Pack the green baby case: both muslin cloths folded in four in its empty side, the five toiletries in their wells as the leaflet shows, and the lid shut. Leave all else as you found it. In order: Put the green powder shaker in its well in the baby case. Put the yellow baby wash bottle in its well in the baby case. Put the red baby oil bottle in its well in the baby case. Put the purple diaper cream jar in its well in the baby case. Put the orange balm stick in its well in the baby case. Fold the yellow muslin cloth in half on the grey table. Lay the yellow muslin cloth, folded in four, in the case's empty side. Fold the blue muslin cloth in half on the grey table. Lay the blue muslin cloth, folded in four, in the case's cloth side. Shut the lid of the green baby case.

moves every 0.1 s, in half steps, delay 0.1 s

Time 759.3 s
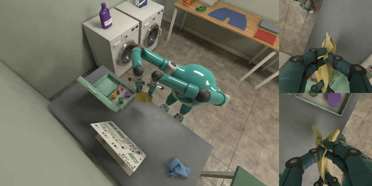C560 R503732397507600499529499596000t500491645i512504646m488503647e499693470 L525733390493600503470501405000t500510645i512495647m488496647e595674353

B510478479
B511474476
B513471473
B514468470
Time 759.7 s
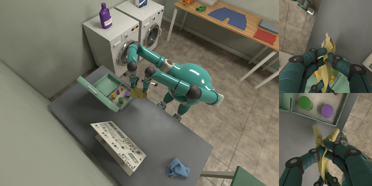C560 R490732410506600498536499593000t500491645i512504646m488503647e492693483 L512733401494600503463501407000t500510645i512495647m488496647e579674360

B515466468
B516464466
B516463464
B516462464
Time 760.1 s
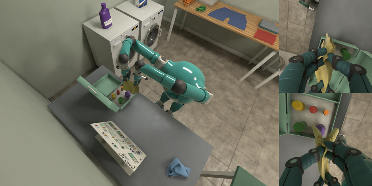C560 R475732427506600498544499590000t500491645i512504646m488503647e482693502 L496733416494600504455501411000t500510645i512495647m488496647e557674370

B516462464
B516463465
B516464466
L502500499 B515466468
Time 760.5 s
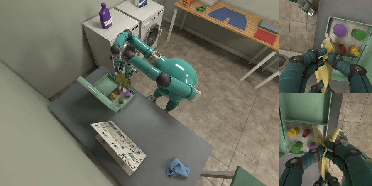C560 R459732449506600497554499584000t500491645i512504646m488503647e475693523 L479733436495600505446501416000t500510645i512495647m488496647e535674384

B514468470
B513471472
B511475476
B510479479
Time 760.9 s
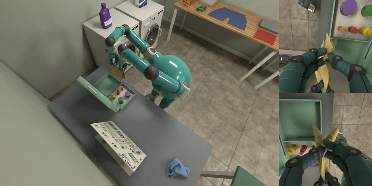C560 R448732469506600496561499579000t500491645i512504646m488503647e470693540 L467733454495600505439501421000t500510645i512495647m488496647e518674397

B508483483
B506487488
R502500499 B504492493
hold
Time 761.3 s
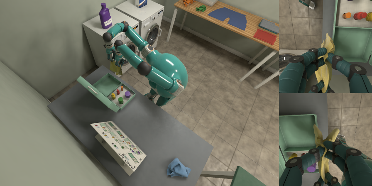C560 R443732479506600496565499576000t500491645i512504646m488503647e469693548 L461733464495600505435501424000t500510645i512495646m488496647e511674403

hold
hold
hold
hold
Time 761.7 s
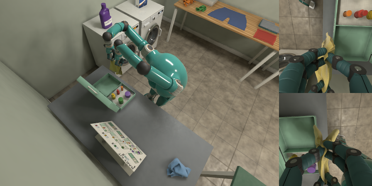C560 R443732479506600496565499576000t500491645i512504646m488503647e469693548 L461733464495600505435501424000t500510645i512495646m488496647e511674403

hold
hold
hold
hold
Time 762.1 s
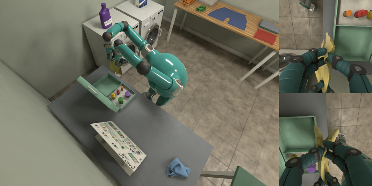C560 R443732479506600496565499576000t500491645i512504646m488503647e469693548 L461733464495600505435501424000t500510645i512495646m488496647e511674403

hold
hold
hold
hold
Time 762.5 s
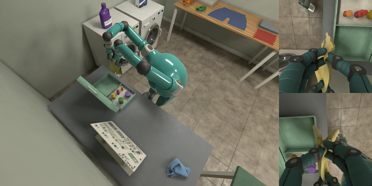C560 R443732479506600496565499576000t500491645i512504646m488503647e469693548 L461733464495600505435501424000t500510645i512495646m488496647e511674403

hold
hold
hold
hold
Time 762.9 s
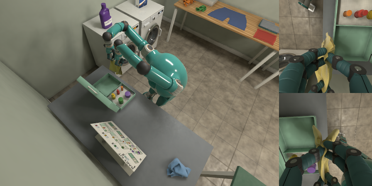C560 R443732479506600496565499576000t500491645i512504646m488503647e469693548 L461733464495600505435501424000t500510645i512495646m488496647e511674403

hold
hold
R497518499 L498518501
R495540498 L496540500
R493560499500498500500 L493560499500498500500
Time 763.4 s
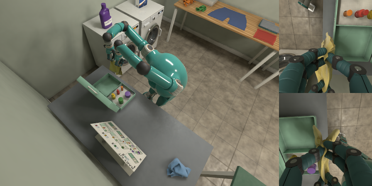C560 R442736479506600496565499576000t500491645i512504646m488503647e469694548 L460737464495600505435501424000t500510645i512495646m488496647e510676402

R489570496 L490570498
R484572490 L485572492500498500500
R481570483 L481572483500498500500
R474564473498498501500 L473566471499498503500
